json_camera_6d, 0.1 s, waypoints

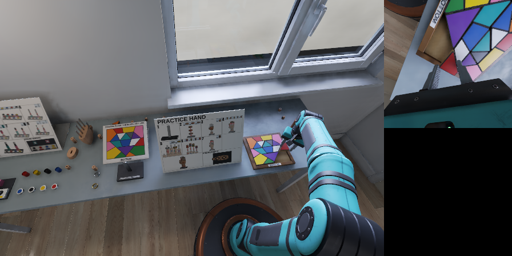R 508 100 966, -1 58 82, -82 -47 33, 40. Camera 898, 1 -58 -82
{"arm": {"position": [0.508, 0.100, 0.966], "rotation": [-0.570, 0.668, -0.480, -0.822, -0.468, 0.325], "gripper": 0.040}}

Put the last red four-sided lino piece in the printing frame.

{"arm": {"position": [0.508, 0.108, 0.974], "rotation": [-0.564, 0.670, -0.483, -0.826, -0.465, 0.319], "gripper": 0.037}}
